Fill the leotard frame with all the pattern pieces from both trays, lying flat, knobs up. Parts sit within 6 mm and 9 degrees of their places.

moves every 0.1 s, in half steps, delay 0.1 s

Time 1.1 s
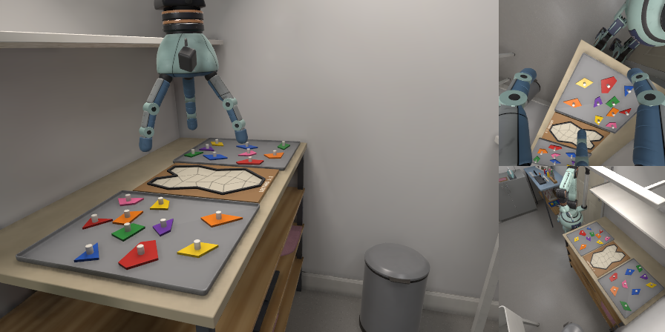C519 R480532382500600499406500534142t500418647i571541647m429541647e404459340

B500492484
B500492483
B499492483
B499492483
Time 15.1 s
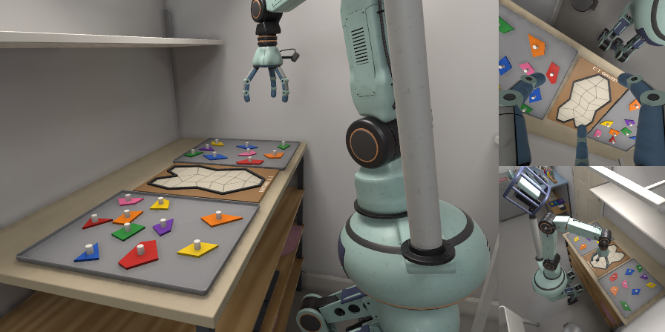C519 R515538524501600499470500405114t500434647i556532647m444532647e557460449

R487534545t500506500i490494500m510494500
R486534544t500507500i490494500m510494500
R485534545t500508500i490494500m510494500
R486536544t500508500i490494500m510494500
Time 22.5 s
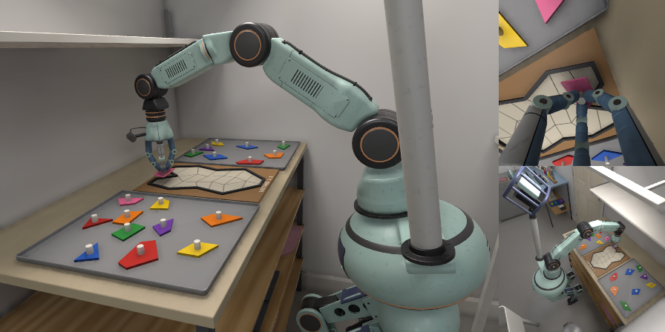C519 R430588504502600500474500597007t500488646i510506646m490506647e505497471

R497512500
hold
hold
hold
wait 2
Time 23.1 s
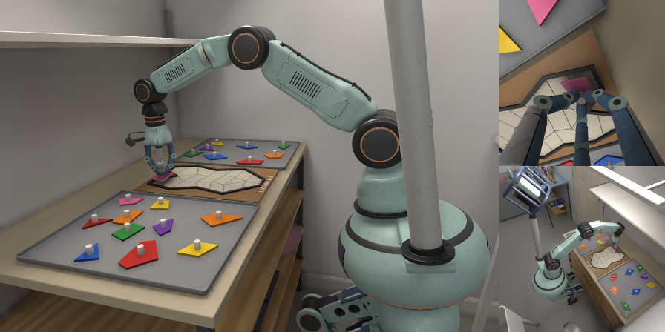C519 R429590504502600500475500597007t500488646i510506646m490506647e504499471

R499508498
R496514498502500499500
R494516499
R496510501
R493506501
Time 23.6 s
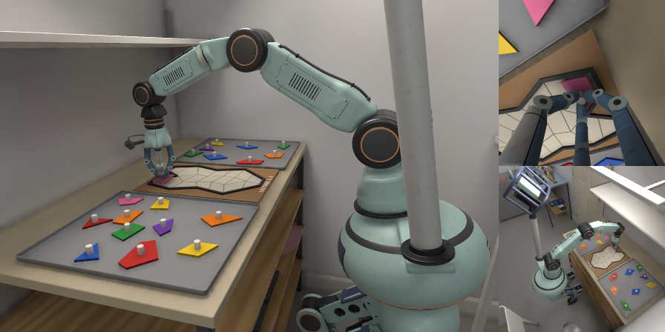C519 R429593504502600501475499597007t500488646i510506646m490506647e503501471

R488504501
R488504501
R493502501t500511495i484492491m517491490
Rt500504498i494497497m506497497
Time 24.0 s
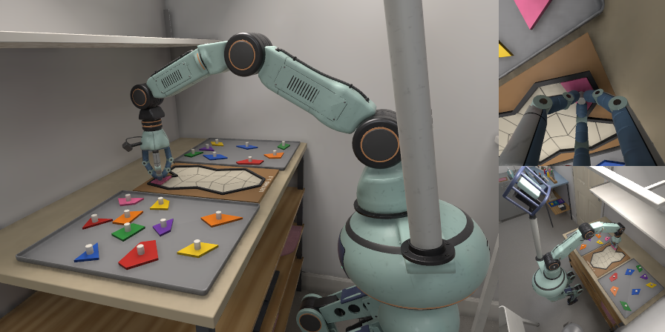C519 R427594504503600501475500597007t500488646i510506646m490506647e501503471

R500498500t500499500i501501500m499501500
R500496500t500497500i503502500m497502500
R500492500t500495500i504502500m496502500
R500476500t500491499i508505499m492505499
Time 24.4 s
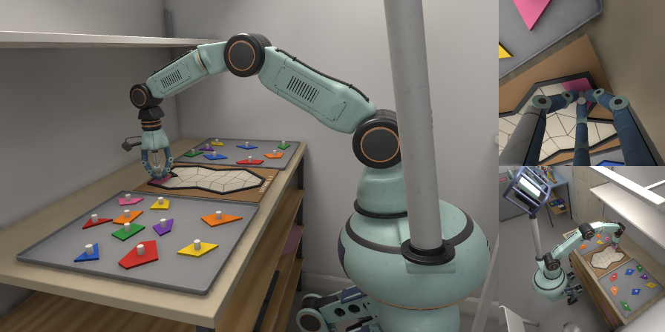C519 R426593504502600501475499597013t500485646i513507647m487507647e502503471

R500464500t500495500i506504500m494504500
R500466500m496502500
R500474500i501501500
R500486500
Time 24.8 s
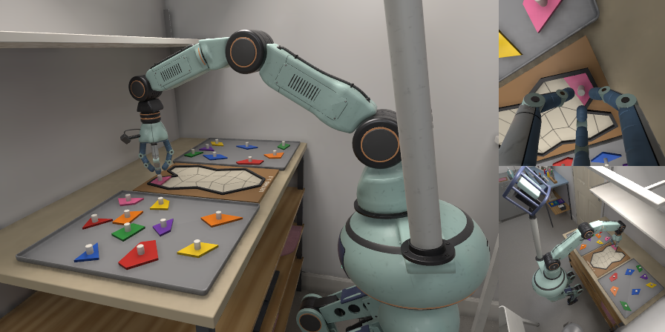C519 R426586504502600501475499597027t500479646i519511647m481511647e503501471

hold
R500500500
hold
R498500497500498500500
R492500481500488500500
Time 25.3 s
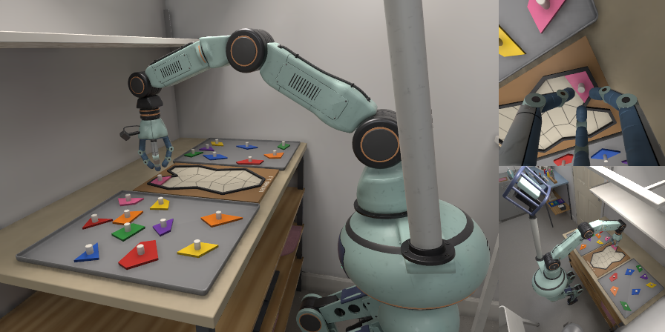C519 R426585504502600501475499597026t500479646i518511646m481510647e503501470

R485500461500476500500
R472502438498462501500
R463504420498452501500
R460506410498446501500
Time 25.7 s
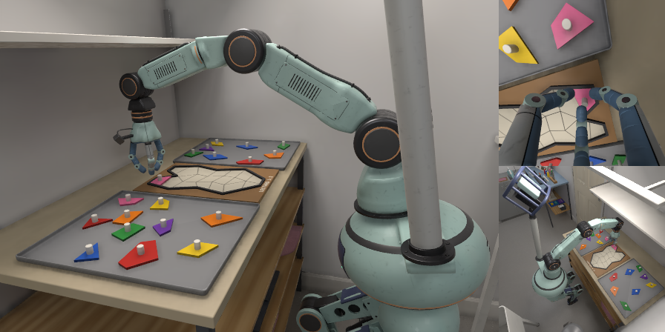C519 R421585491502600501450500587026t500479646i518511646m481510647e500502465

R459508405498442501500
R465508420498452501500
R474506441498464501500
R483504462498476501500
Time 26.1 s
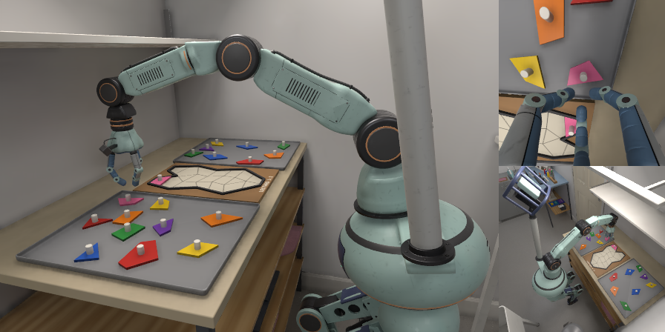C519 R413587474501600500422500563026t500479646i518511646m481510647e496505458

R491502479498488501500
hold
R499500498
R500500500500500500500
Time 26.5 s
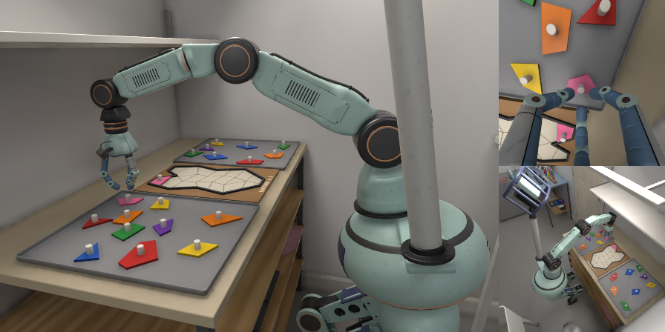C519 R412587471500600500419500558026t500479646i518511646m481510647e496506457

hold
hold
R501516502
R503532500
R503534500
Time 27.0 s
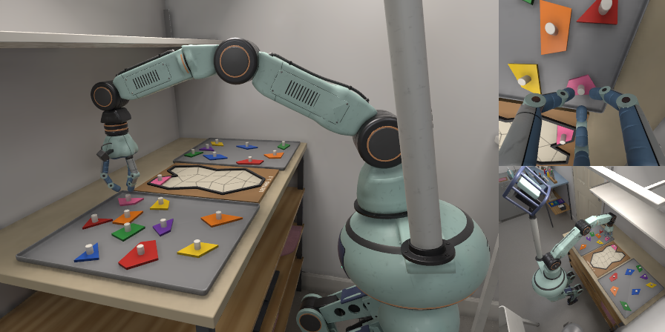C519 R412591471500600500419500558026t500479646i518511646m481510647e495507457

R500530500t500504500i496498500m505498500
R500522500
R500512500t500504500i496498500m505498500
R500504500t500504500i496497500m505497500
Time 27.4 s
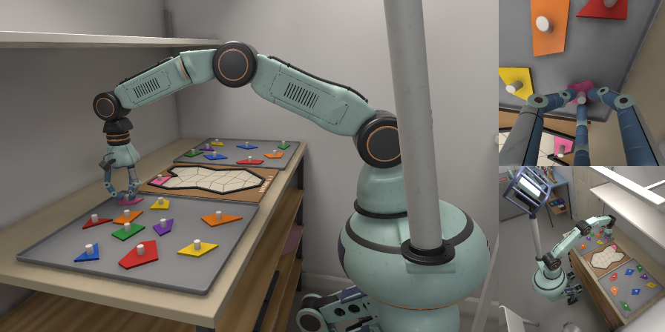C519 R412596471500600500419500558018t500483646i515509646m485509647e495508457

Rt500504500i496497500m504497500
Rt500504500i496497500m505497500
Rt500504500i496497500m505497500
R500496500t500502499i496498498m504497498
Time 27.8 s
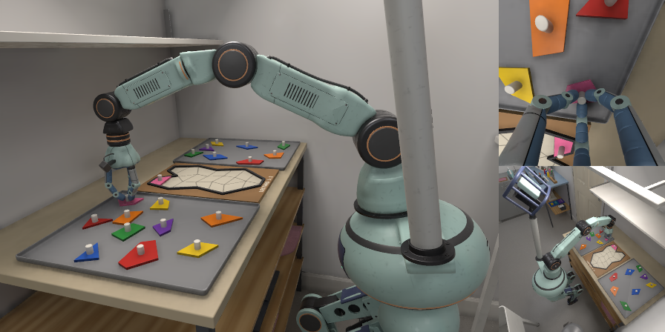C519 R412596471500600500419500558011t500486647i512507647m489507648e494508457

R500488500t500508495i489494493m512493492
R500476500t500514492i482490488m519489487
R500464500t500516491i481489487m520489486
R500458500t500515492
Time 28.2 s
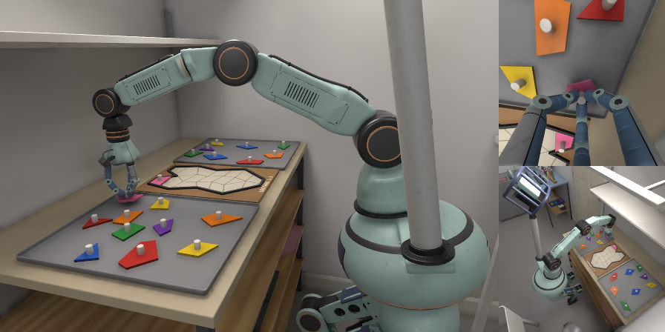C519 R412592471500600500419500558008t500487646i511506646m490506647e495507457

R502460499
R502478499
R500492500
hold
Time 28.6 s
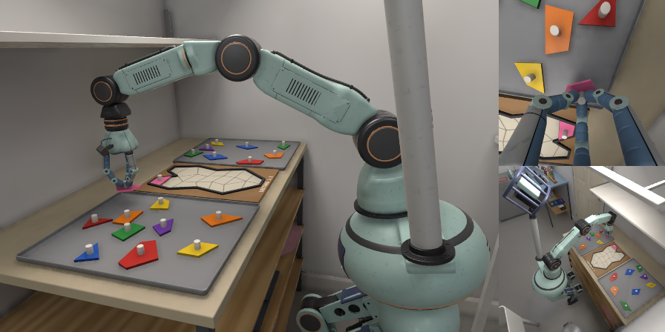C519 R412585471500600500419500558008t500487646i511506646m490506646e496505456

hold
R505500513500512500500
R512500529500528500500
R519498544500542500500
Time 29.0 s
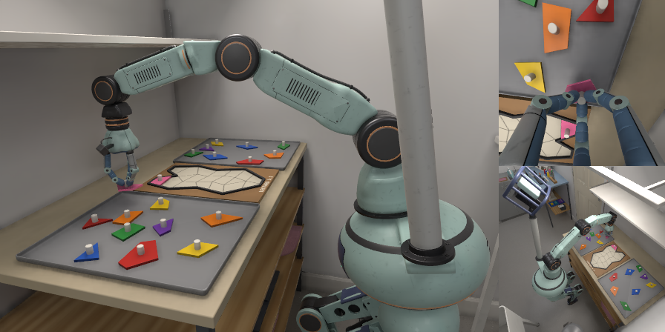C519 R413585474500600500425500566008t500487646i511506646m490506646e497504458

R523498556500554500500
R527498563500562500500
R527496567500566500500
R527498567500566500500
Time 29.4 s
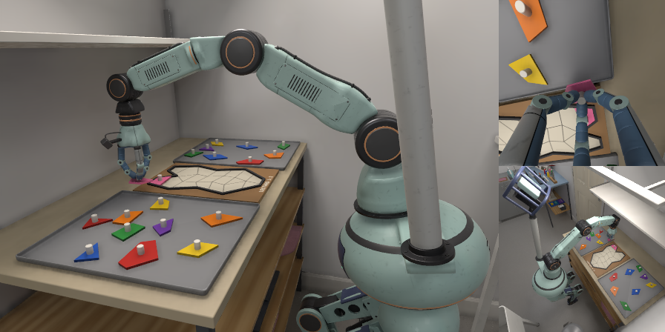C519 R419584487500600500461500592008t500487646i511506646m490506646e500501463

R529500566500566500500
R529498566500566500500
R527498567500566500500
R527500567500564500500
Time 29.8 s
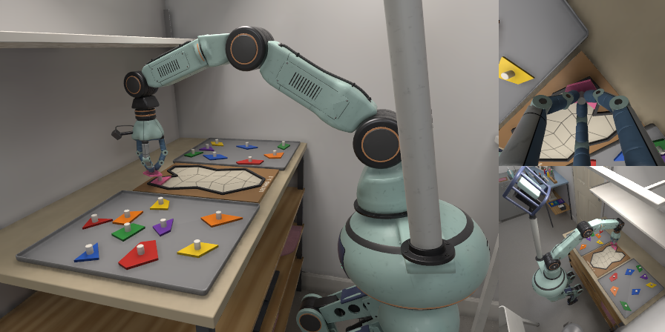C519 R425584502500600500511500599008t500487646i511506646m490506646e504499470

R529502569500566500500
R527502567500566500500
R527504567500566500500i482489488m518488487
R528504565500566500500
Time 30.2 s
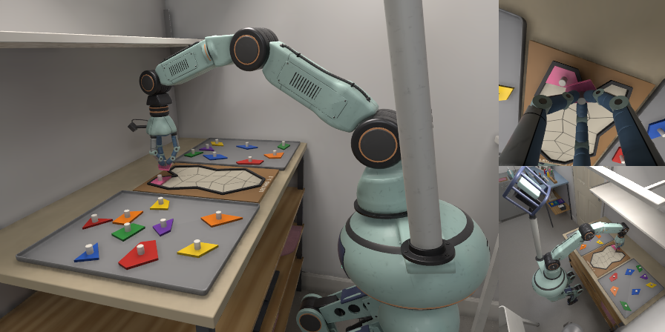C519 R431585515500600500553500585008t500487646i511506646m490506646e505500475

R528504565500564500500
R523506556500554500500
R518510542499540498500
R511520527500526500500
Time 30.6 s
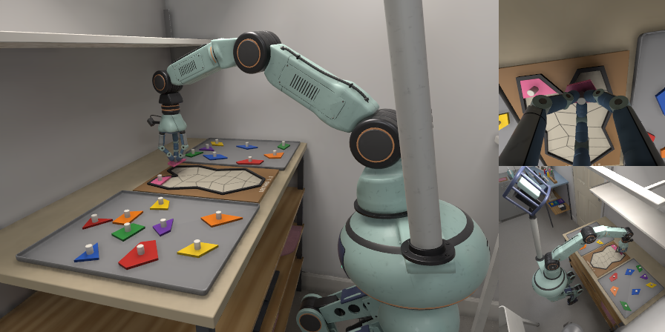C519 R437586529500600499586500552008t500487646i511506646m490505646e507503482

R505528513502514499500
R501524504502506499500
R498512501
R500504500
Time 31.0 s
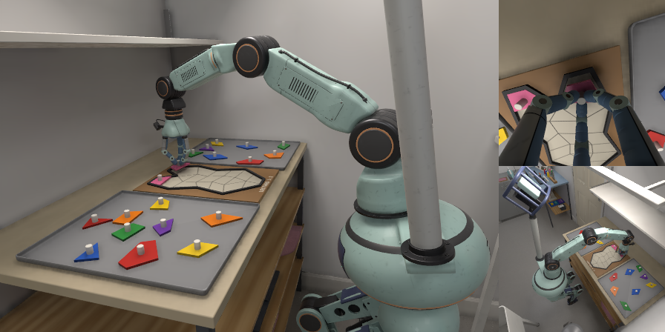C519 R437591531500600500589500546008t500487646i511506646m490505646e507504484

hold
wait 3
R500504500499500498500
R500508500496500495500
R498512501
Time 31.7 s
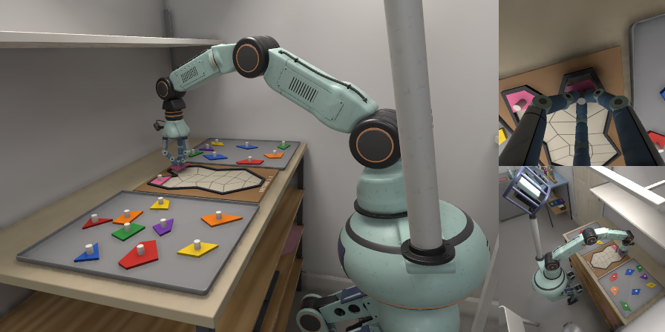C519 R438592531501600499589499546008t500487646i511506646m490505646e506506484

R498512501
R494506505
R488502507
R489502506
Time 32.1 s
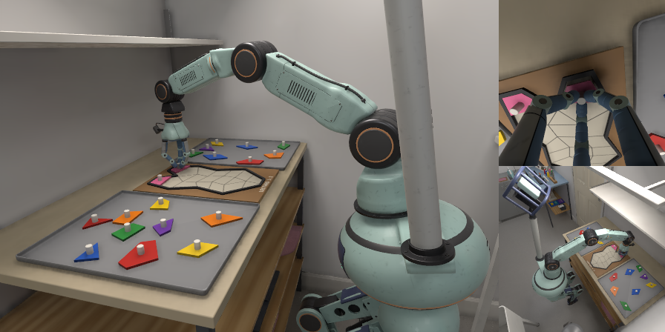C519 R436594531502600498589499546008t500487646i511506646m490505646e505509485

R494502502t500511495i487491492m514491491
Rt500504498i495497497m505497497
R500500500t500499500i501500500m499500500
R500498500t500497500i503502500m498501500
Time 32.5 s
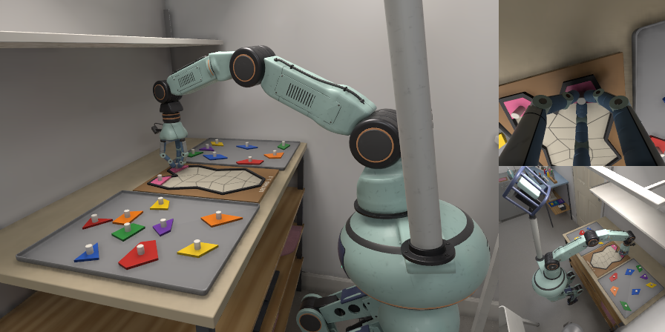C519 R435594532502600499589499546009t500487646i511506646m489506647e504510485

R500492500t500495500i504502500m496502500
R500476500t500492500i507504500m492505500
R500464500t500495500i505503500m493504500
R500464500m496503500
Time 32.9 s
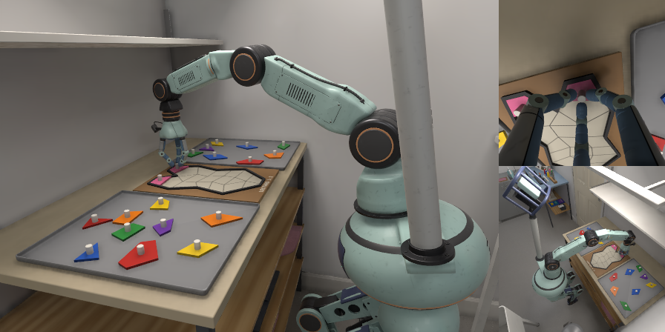C519 R435590532502600499589499546022t500480646i516509646m484509647e505509485

R500474500
R500486500
hold
hold
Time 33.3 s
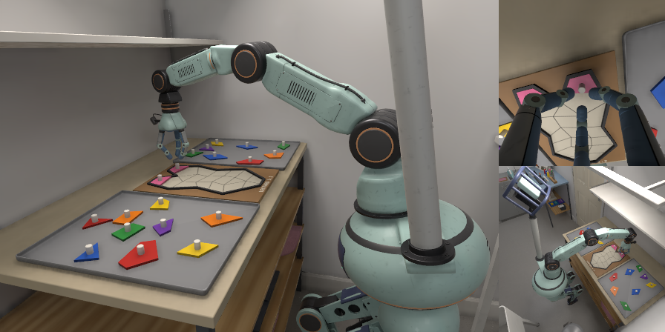C519 R435585532502600499589499546026t500479646i518510646m481511647e505508485

hold
R503500478500498500500i500500501
R506500452
R509494427500496500500
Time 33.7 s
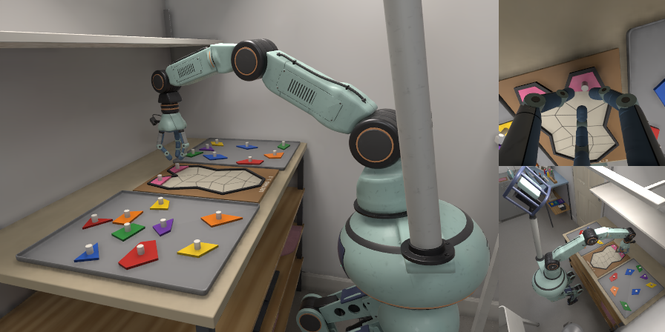C519 R436585527502600499588499547026t500479646i518511647m481511647e506504482

R511492407500496500500
R514492395501496502500
R514492388501494502500
R514494388500494500500
